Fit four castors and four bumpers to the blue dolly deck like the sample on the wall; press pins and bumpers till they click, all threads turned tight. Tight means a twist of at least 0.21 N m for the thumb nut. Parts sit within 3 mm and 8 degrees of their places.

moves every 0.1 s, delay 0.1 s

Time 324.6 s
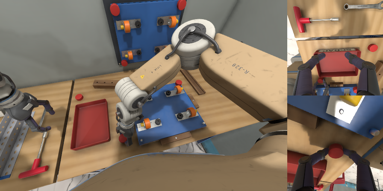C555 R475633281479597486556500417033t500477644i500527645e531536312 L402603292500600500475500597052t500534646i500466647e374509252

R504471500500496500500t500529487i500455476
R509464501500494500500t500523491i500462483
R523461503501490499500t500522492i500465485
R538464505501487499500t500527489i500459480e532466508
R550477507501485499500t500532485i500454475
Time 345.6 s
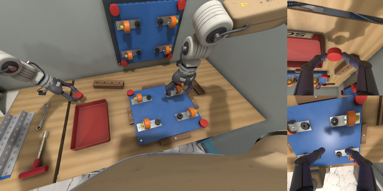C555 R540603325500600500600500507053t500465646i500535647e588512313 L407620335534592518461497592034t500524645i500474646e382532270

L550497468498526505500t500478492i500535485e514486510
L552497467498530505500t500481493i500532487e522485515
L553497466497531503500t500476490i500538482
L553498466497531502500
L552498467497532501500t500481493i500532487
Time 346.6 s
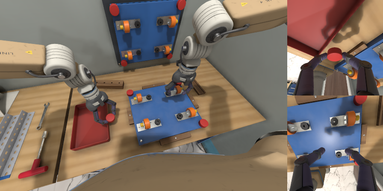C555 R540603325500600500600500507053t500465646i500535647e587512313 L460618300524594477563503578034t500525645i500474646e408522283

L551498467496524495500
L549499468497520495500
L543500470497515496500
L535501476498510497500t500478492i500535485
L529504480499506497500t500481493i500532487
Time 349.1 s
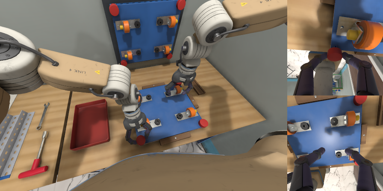C555 R540603325500600500600500507053t500465646i500535647e587512313 L495624277517590460591501541034t500525645i500474646e438530287

L500503500
L500503499
L499503499501500500500
L499503499
L499503498
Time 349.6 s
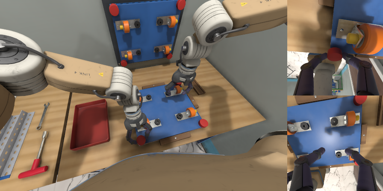C555 R540603325500600500600500507053t500465646i500535647e587512313 L495626277517590461591501541034t500525645i500474646e439531287

hold
hold
hold
L499502499
L499506499
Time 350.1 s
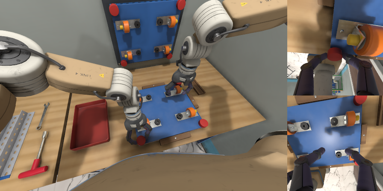C555 R540603325500600500600500507053t500465646i500535647e587512313 L495627277517591461591501541034t500525645i500474646e439532287

L499508498
L499509498
L499511498t500476491i500538482e502513501
L499513498t500471488i500542479
Lt500468485i500548474
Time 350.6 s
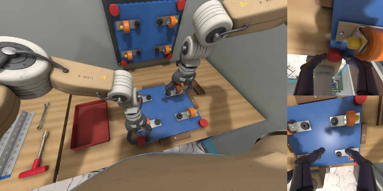C555 R540603325500600500600500507053t500465646i500535647e587512314 L496629278517590461591500541034t500524644i500473645e440534287

Lt500465482i500552468
Lt500462479i500556462
Lt500460477i500558459
hold
L497508498
L497504498
L498499498
L498494498
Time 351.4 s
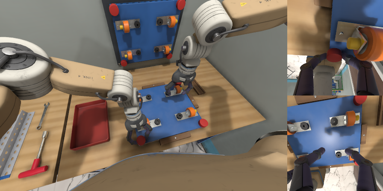C555 R540603326500600500600500507053t500465646i500535647e587512314 L496629278517590461591500541033t500523643i500473645e439534287

L498494498
L498494498
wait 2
L499497498t500467483i500547473
L499498498t500488496i500518494
Lt500501500i500499500
L499496498t500503500i500497500
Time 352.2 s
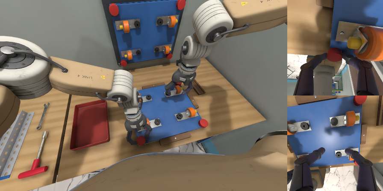C555 R539603325500600500600500507053t500465646i500535647e587512313 L495629277517591461591501541034t500525644i500474646e439534287

L498488499t500504500i500496500
L493480499t500511500i500489500
L480479501502500501500t500512501
L466483503503500501500t500507501i500493501
L454485506505500502500
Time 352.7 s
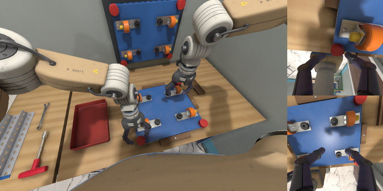C555 R540603325500600500600500507053t500465646i500535647e587512313 L492622277516591462591501541056t500537645i500464646e435529287

L446486506506501503500
L442486506507501504500
L441486506508500504500
L442487506509500504500
L442487506509500505500e463478480
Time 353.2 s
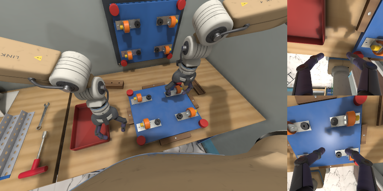C555 R540603325500600500600500507053t500465646i500535647e587512313 L464615282512596474591500541060t500539646i500462647e412518283

L441486506509500505500e464478476
L442487506509500505500e464482474
L441487506508500504500
L442487506508501504500e462497470
L445488506507501504500e464502470
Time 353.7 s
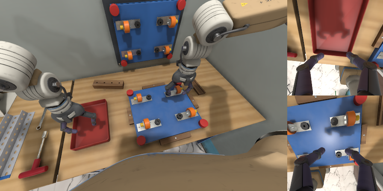C555 R540603325500600500600500507053t500465646i500535647e588512314 L433609287505599490591500542060t500539646i500462647e391508269

L451489506505500504500e469507473
L457490505504500503500e476507476
L465492504503500502500
L471493503
L479494502
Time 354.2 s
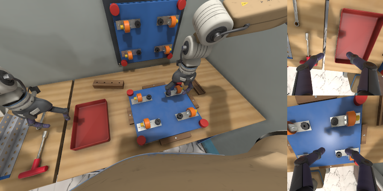C555 R540603325500600500600500507053t500465646i500535647e588512314 L407604290500600500591500541060t500539646i500462647e375510254

L489496501
hold
hold
hold
hold
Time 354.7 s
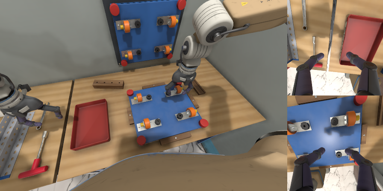C555 R540603325500600500600500507053t500465646i500535647e588512314 L401602291500600500591500541060t500539646i500462647e373510251

hold
hold
L502499499
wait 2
L501498499
hold
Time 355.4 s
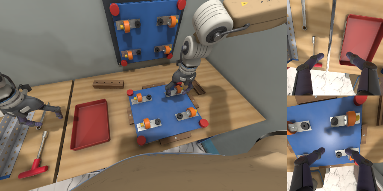C555 R540603325500600500600500507053t500465646i500535647e588512314 L402602291500600500591500541060t500539646i500462647e373510251

hold
hold
hold
hold
hold
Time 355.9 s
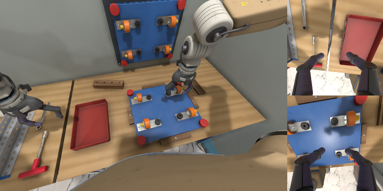C555 R540603325500600500600500507053t500465646i500535647e588512314 L402602291500600500591500541060t500539646i500462647e373510251

done
